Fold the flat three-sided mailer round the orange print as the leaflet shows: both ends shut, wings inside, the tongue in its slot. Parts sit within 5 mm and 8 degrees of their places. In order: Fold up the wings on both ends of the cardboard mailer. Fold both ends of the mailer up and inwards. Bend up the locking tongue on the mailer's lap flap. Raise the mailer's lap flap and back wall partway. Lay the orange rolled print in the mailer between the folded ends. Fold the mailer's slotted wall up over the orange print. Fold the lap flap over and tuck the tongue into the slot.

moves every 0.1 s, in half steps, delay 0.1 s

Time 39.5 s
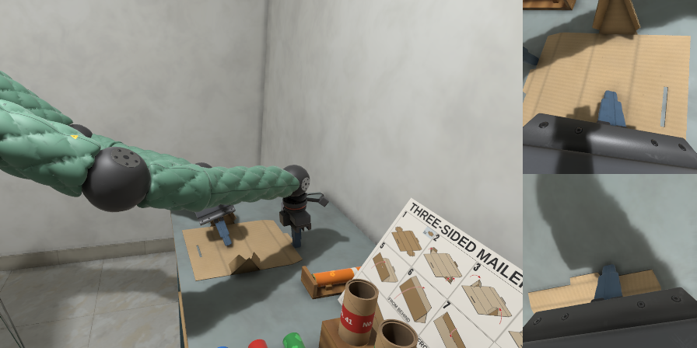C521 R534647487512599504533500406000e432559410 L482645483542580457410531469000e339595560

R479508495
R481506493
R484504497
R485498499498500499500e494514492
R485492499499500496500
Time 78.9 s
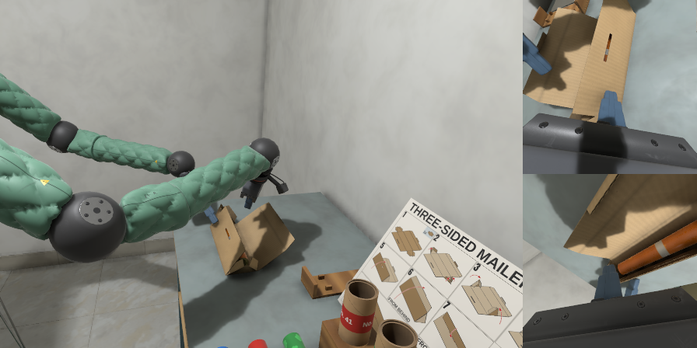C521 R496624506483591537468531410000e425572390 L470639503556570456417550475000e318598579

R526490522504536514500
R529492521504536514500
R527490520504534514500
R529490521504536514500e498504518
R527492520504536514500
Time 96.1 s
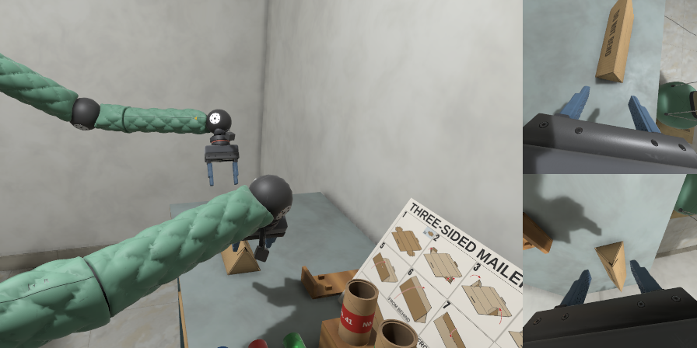C521 R499617439486584552404500474071e407573333 L474617529514584447404500474070e337577585

done
